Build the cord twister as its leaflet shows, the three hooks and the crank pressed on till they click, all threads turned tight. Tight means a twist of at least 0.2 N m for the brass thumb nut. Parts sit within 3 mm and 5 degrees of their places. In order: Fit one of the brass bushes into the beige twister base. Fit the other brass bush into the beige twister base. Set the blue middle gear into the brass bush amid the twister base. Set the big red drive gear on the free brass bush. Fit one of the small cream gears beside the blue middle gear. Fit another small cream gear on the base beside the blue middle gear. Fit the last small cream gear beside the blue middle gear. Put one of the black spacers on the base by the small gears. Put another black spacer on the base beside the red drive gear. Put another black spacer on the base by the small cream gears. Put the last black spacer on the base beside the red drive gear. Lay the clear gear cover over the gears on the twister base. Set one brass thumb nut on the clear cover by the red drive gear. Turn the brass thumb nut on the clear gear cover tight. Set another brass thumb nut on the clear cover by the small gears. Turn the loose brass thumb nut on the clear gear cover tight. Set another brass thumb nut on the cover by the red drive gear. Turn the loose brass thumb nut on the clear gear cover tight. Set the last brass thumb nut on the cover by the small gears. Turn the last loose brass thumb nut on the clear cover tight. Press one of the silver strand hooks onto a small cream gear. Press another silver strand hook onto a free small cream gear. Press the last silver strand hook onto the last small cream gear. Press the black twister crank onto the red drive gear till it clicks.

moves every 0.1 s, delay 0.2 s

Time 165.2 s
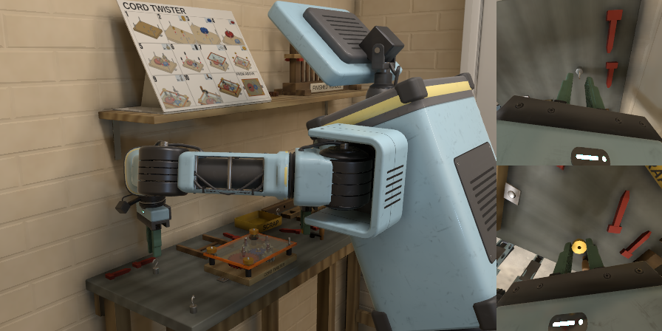C512 R543628614499600500490500599026e609560651 L438623556500600499448501585024e460552485

R488474471
R484481461
R481487454
R478492449
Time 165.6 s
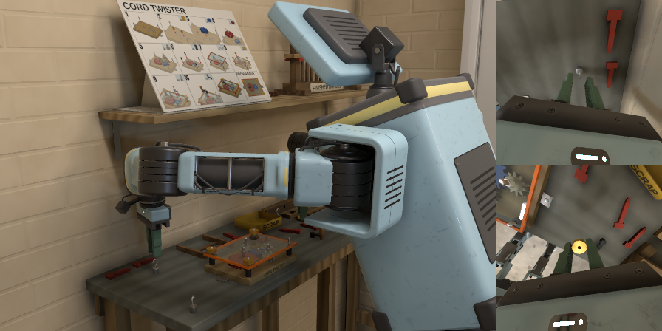C512 R539615604499600500490500599026e602554650 L438623556500600499448501585024e460552484

R478496447e449496477
R482504455
R487510468
R494514484499500500500
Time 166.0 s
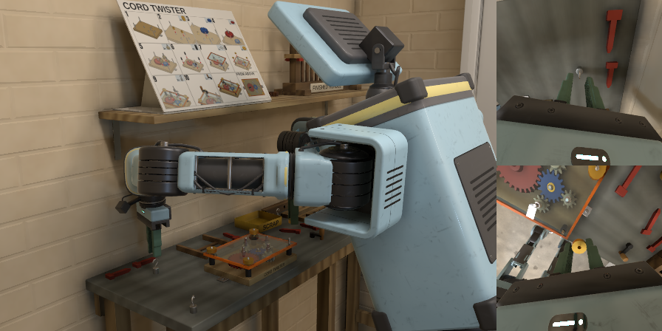C512 R530612582500600500490500599026e581552642 L438623556500600499448501586024e460552485

R498513496
R499512500
R500511500
R500507500
